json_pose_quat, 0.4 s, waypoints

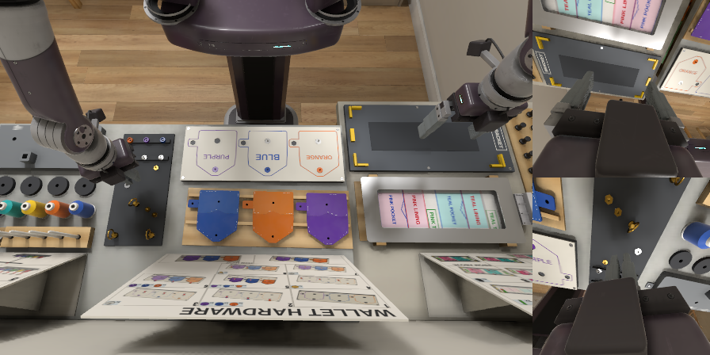R 447 -282 68, 0 1 -100, 43 -90 -1, 9. L 379 411 177, 0 0 -100, 0 -100 0, 94. Base. Camera 654 41 682, -32 -1 -95, -1 100 0
{"right": {"position": [0.447, -0.282, 0.068], "rotation": [0.005, -0.975, -0.220, -0.001], "gripper": 0.009}, "left": {"position": [0.379, 0.411, 0.177], "rotation": [0.001, 1.000, 0.000, -0.001], "gripper": 0.094}, "base": [0.000, 0.000, 0.000]}

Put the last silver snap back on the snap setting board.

{"right": {"position": [0.459, -0.316, 0.059], "rotation": [-0.001, -0.976, -0.220, -0.002]}, "left": {"rotation": [0.000, 1.000, 0.000, -0.001]}}
